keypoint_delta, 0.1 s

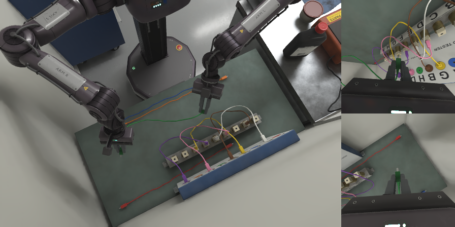R -189 926 66, -1 91 -42, -100 0 4, 12. L 130 960 226, -11 69 -72, 93 -19 -33, 12. Base. Camera 1143, 0 98 22, 100 0 0

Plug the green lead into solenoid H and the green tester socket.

R484496481498499501522499496 L468510483490479484511473473 B500500500
